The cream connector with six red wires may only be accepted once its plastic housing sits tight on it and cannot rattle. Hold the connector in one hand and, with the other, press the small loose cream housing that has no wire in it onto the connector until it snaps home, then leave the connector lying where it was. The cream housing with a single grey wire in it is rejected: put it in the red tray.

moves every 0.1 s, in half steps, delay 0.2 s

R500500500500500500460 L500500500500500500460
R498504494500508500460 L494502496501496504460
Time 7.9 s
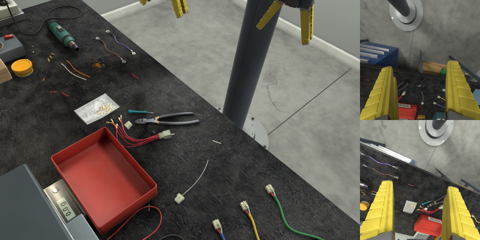C549 R497622475500600500585500447110e437573537 L587620443500600500585500447110e666574411

R495510485502522499460 L488508489503488508460
R491518467503542497500 L475516477505474515500
R485528450503564497460 L460524463506462525460
R481536437505580496460 L451530453510452530460
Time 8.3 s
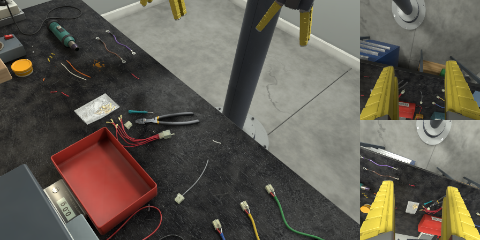C549 R496623473500600501579500438104e438574536 L585621441497600501588504452101e667576411

R480540433506588498460 L447532450513450534460
R479540431508590499460 L445534449518448534463e522602514
R479540431508592499500 L445532449520448535500e517606520
R478540429508592499500 L445534449524448534500e512606523
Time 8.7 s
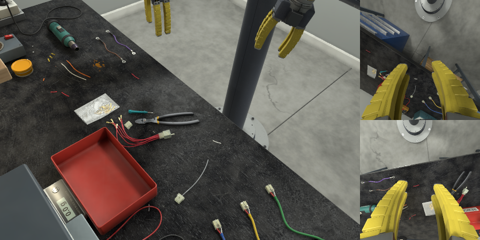C549 R493629462504600504540502409060e440580529 L577627433478597504595522479055e671590412

R479540431509592501500 L445532449526450533500e507602527
R478540429509590503500 L444534447530452532500
R478540429509590503500 L444532447532454533500
R478540429511592503500e532544451 L443532449536456532500
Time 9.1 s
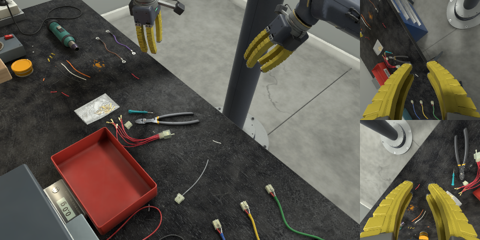C549 R488638446508599508469510406034e444588520 L564634421452587508586546523033e673611416

R479542431512592504500e535544448 L445532449539456533500
R481542430513590506500e541540446 L445532449541458533500
R478540429515590506500 L445532449544462532500
R478540429515590506500 L443532449546466531500
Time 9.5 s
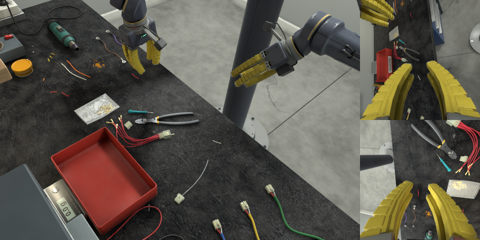C549 R483647432512599511418516445034e451597509 L553641411431572511562551560033e671630423

R478540429515590508500 L442532448548466530500
R481540430518590509500 L445530449550468530500e437574553
R480540429518590509500e567504429 L445530449550472530500
R480538433518584509500 L448530452549478528500
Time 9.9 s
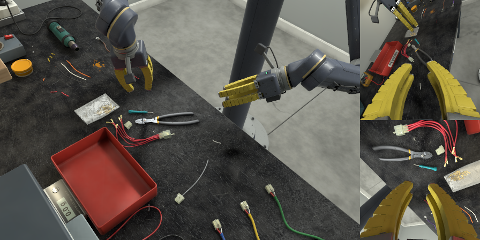C549 R479655418516598514401515506034e460602497 L542647400415552513535536586033e662647433

R483530442516572509500 L454526458544482525500
R487526449513562508500 L461520465539486521500
R488520458509548508500 L468516473531488517500
R489514468506536506500 L476510479521492512500
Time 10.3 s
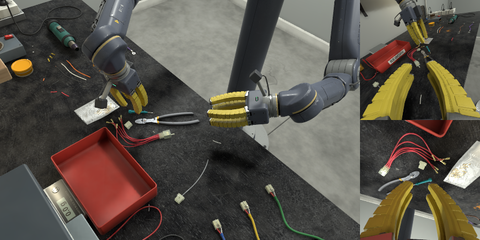C549 R476662405520597517420506560034e475602482 L532653391406531514518509598033e648656440

R494506483504520505500 L488506489511496507500
L496500495505498503500
hold
L498500501
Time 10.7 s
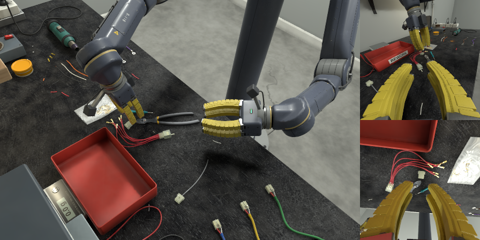C549 R474665400521596517435501576034e491599471 L528655387403522514514497599033e641658443

R499500498
R499500498
R502508499
R505524503
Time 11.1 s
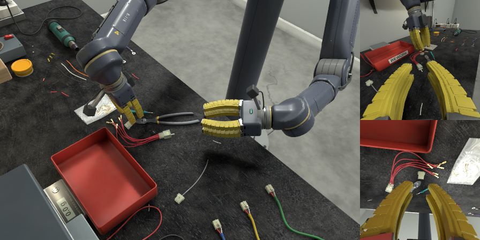C549 R474665400520596517435500576034e491599471 L528655387403522514513497599033e641658443

R506540506
R506548506
R508544506
R506532504
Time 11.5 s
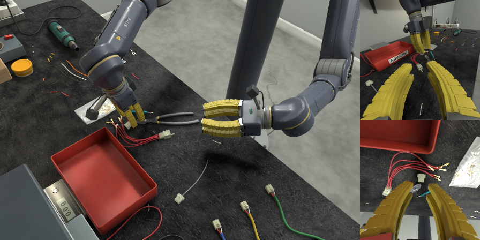C549 R475669401520597517435500576034e491601471 L528655387403522514513497599033e641658443

R501516502
hold
hold
R502500499500500500490
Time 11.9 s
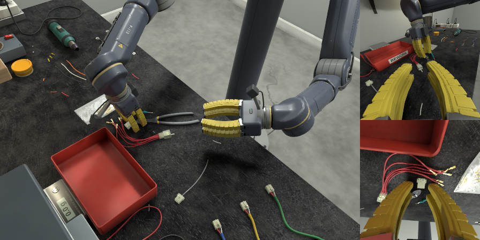C549 R476676402520597517435500576034e491605472 L528655387403522514513497599033e641658443

R502500499500500500477
hold
hold
hold
hold
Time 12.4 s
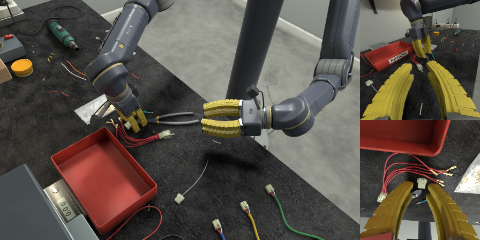C549 R476676401520597517435500576034e491605472 L528655387403522514513497599033e641658443

hold
hold
hold
hold
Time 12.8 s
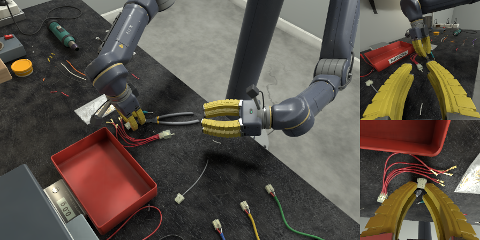C549 R476676401520597517435500576015e491605472 L528655387403522514513497599033e641658443

R498502501500500500496
hold
hold
R500500500
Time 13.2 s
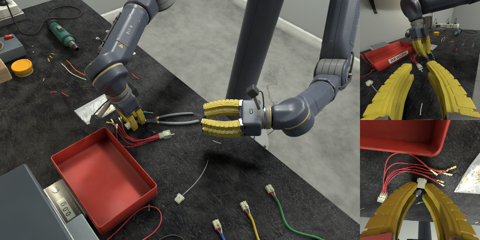C549 R476676401520597517435500576015e491605472 L528655387403522514513497599033e641658443

hold
hold
hold
R501488502
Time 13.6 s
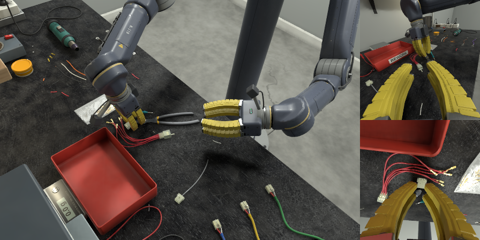C549 R476676401520597517435500576015e491605472 L528655387403522514513497599033e641658443

R502472499498496501500
R508458497495482497500 L496500501
R515452493489464493500 L494502500
R524460490483442487500 L487504500
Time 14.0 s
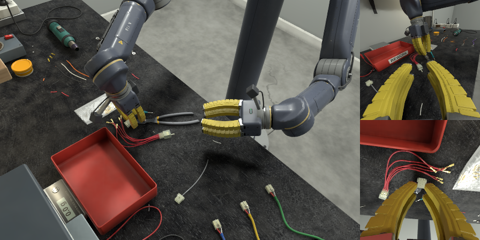C549 R476673401519597516433500575015e489605474 L528655387403522514513497599033e641658443

R532472487478424484500 L485504501
R539482483473412484500 L482504504
R539486483472408486500 L484506501
R539486483472408486500 L482506502
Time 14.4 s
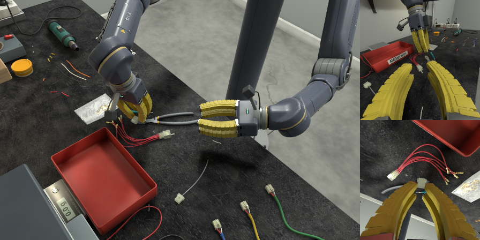C549 R482665399521597513409514538014e484602476 L525655387403522514513497599033e639658443

R541486484470408487500 L482504502
R540486482470408487500 L482504504
R539486485469408489500 L482506502
R540484482470408491500 L482506502
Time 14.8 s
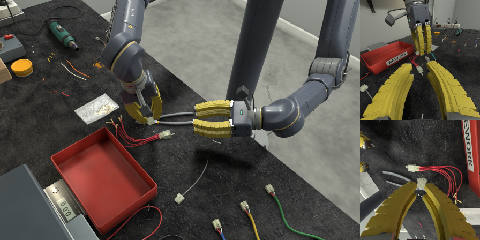C549 R489663396523597509405524479014e482601477 L522656388403521514513497599033e636657443

R539484483468408494500 L482504502
R537484484468410494500 L482504502
R535488486471416495500 L484504501
R526490489478436497500e502502499 L488504502
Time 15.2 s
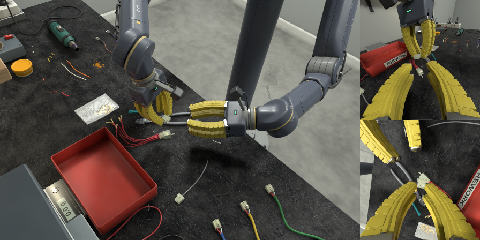C549 R497660393525597503441518422014e482600477 L518657388403521514513497599033e633657443

R518494492484458497500 L492502501
R509498495493478498500
hold
hold
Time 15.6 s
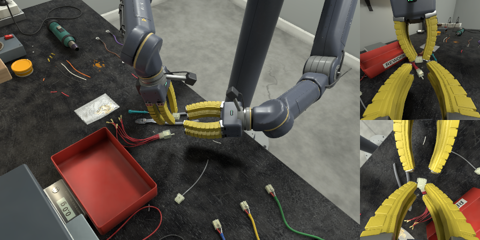C549 R503658390527596499486503401014e482599477 L516658388403522514513497599033e631656444

hold
L487502500501504497500
L477504501503510497500
L472502503503510497500
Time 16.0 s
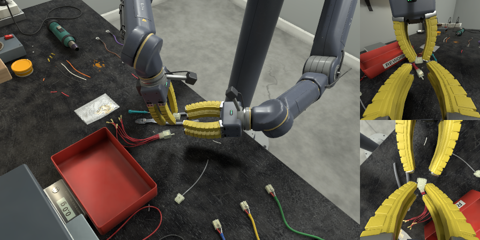C549 R503658390527596500487503401014e482599476 L516658388403522514513497599033e631656443

L478502503
L488502502
hold
hold
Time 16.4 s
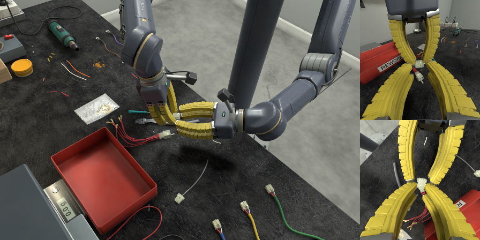C549 R503658390527596500487503401014e482599476 L511659389405523519518495598033e626651441

L499500503500500500467
hold
hold
hold
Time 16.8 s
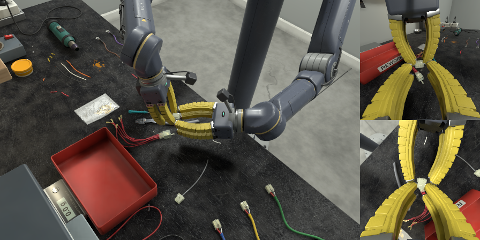C549 R503658390527596500487503401014e482599476 L511659389405523519518495598033e625651441

hold
hold
L498500501
hold
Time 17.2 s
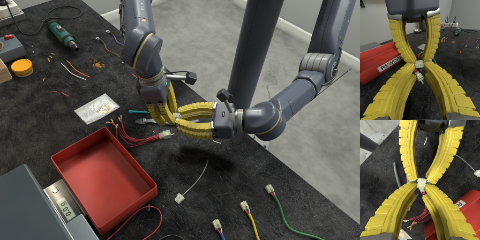C549 R503658390527596500487503401015e482599476 L511659389405523519518495598018e625652441

hold
hold
R504498501500500500518
hold
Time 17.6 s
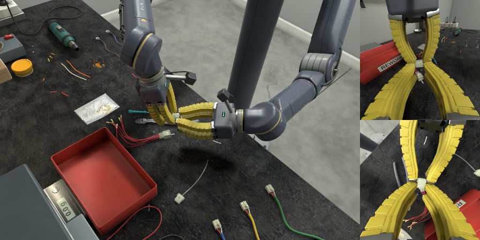C549 R502658390527596500487503401014e482599476 L511659389405523519518495598016e625652441

hold
hold
hold
hold
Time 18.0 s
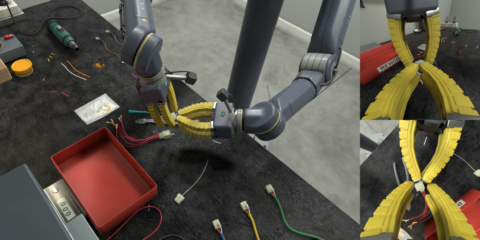C549 R503658390527596500487503401034e482599476 L510659389405523519518495598000e625652441

hold
hold
L500500500
hold
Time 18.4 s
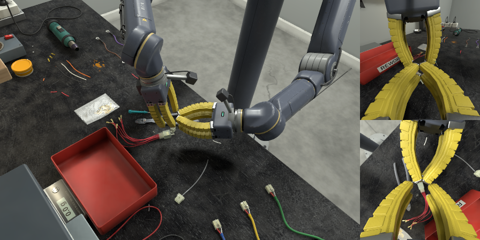C549 R503658390527596500487503401034e482599476 L510659389405523519518495598000e625651441

L512498498
L526494496500500500532
R502500499503508501500 L547486490501500502500
R503502501507518502500 L560478490500498506500
R504504505516540503500 L559470499501496516500
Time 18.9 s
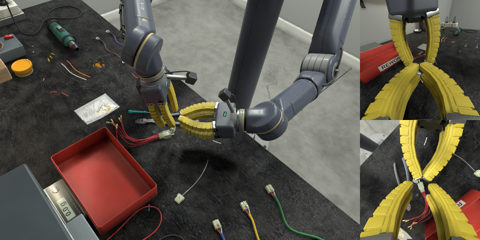C549 R503658390527596500487503401034e482599477 L513658389405523519518495598000e627652441

R504508507523562507500 L547464508503494527500
R504510507529580511500 L534458514503494533500
R505510509532590513500 L528456516501492535500
R506510511532594515500 L525454519502492537500
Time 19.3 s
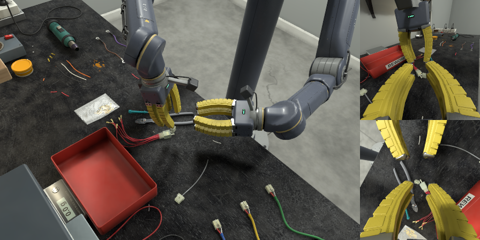C549 R504658391525597502468510406034e483599476 L523653388403516517516496599027e637658444

R508510510531594517500 L523454520503492539500e487546561
R509510508528594520500 L525456519503490539500e479544562
R507510508527596523500 L525456519503490539500e477540563
R506510511525594523500 L525456517504490537500e475532557
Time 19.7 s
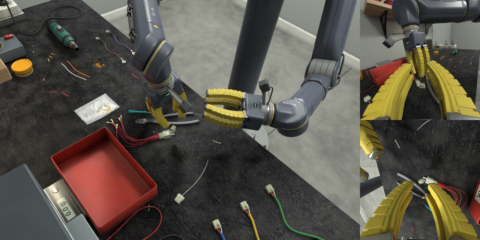C549 R505661393518598510413521455034e488599473 L529643392401489511511498599033e638667454

R505510509522588522500 L524458515503492535500e472528554
R504508507517570520500 L518466515501492527500
R504506505513550515500 L512476511501494521500
R501502502507528508500 L508488504
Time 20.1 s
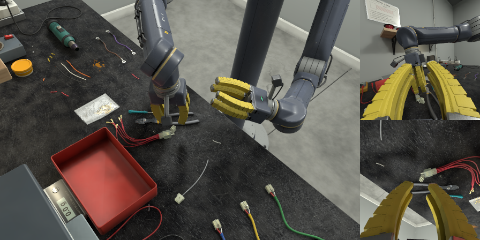C549 R506662394512598516401510513034e492600470 L534636395406467504505498600033e633674465

hold
hold
hold
R503516503500500500500e501518504
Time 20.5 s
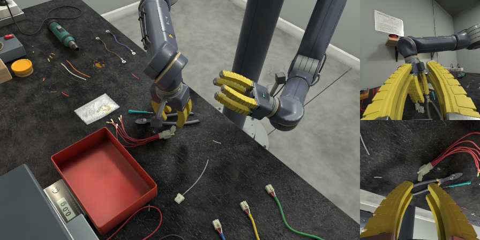C549 R506663395510597520410500544034e495600469 L536631397410456501502498600033e631676470

R506532506500502500500
R507548508500504500500
R505548509500504500500
R504538507
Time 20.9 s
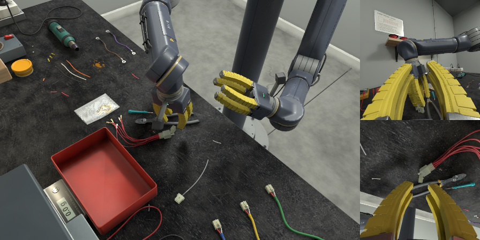C549 R507666396510597520410500544034e495603470 L536631397410456501502498600033e630676470

R504524505e497506503
hold
R500502500
hold
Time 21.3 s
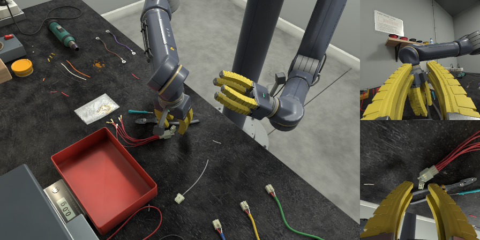C549 R508674397510597520411500546034e495608471 L536631397410456501502498600033e630676470

R500500500500500500474
hold
hold
hold
hold
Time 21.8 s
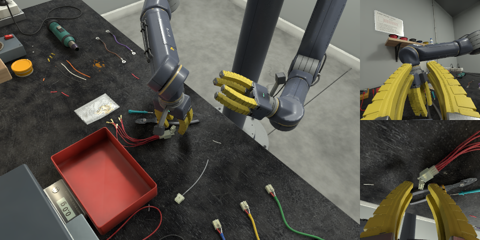C549 R508674397510597520411500546033e495607471 L536631397410456501502498600033e631676470

hold
hold
hold
R500500500500500500497
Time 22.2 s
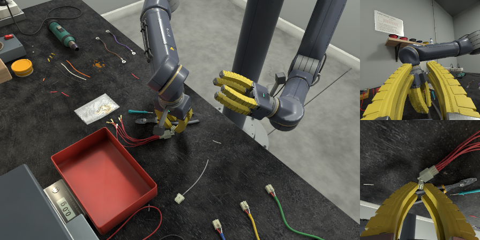C549 R508674397510597520411500546009e495607471 L536631397410456501502498600033e631676470

hold
hold
hold
hold
R500490500
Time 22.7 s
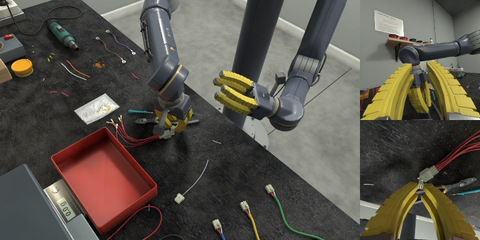C549 R508674397510597520411500546008e495607471 L536631397410456501502498600033e631676470

R503474501499500498500
R508450504499496492500
R515434506500492481500 L498498501
R521424506499486466500 L496498501
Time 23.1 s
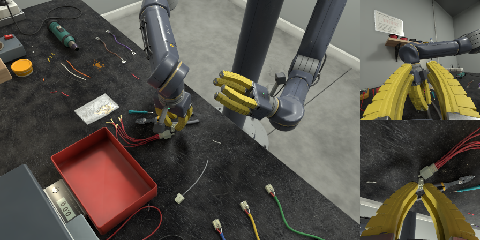C549 R509671397511597520411501545008e494606471 L536631397410456501502498600033e631676470

R527422506500482456500 L494496500
R529422505497478448500 L494498500
R530422502494478443500 L494496500
R531422504491480442500 L494498500
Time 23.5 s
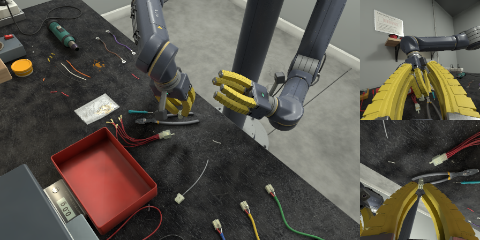C549 R513655399532592522409523536008e489600472 L536631397410456501502498600033e630676469

R529422505489482442500 L494496500
R531422504485482444500 L494498500
R531422504483484442500 L494496502
R529426505483488444500 L494498500
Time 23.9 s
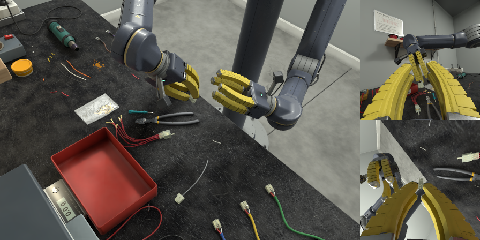C549 R519639399563574523422559520008e488597472 L534630397410456501502498600033e629675469

R525432504485490448500 L494498500
R520448504487494462500
R515466501491496473500 L496498501
R507484502496498487500
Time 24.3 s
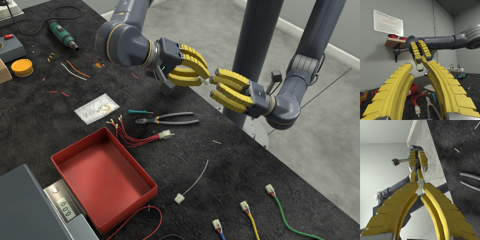C549 R525624400584550522448585506008e487597473 L533630397410456501502498600033e628675469

hold
hold
hold
L494496500502500499500
L485490501
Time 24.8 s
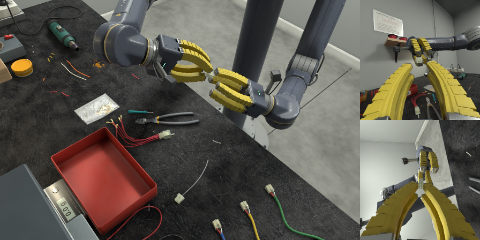C549 R526621401588543521455589502008e487598473 L533629397410456501502498600033e628675469

L477486501502500499500
L475486500501500497500
L479488501
L487492500
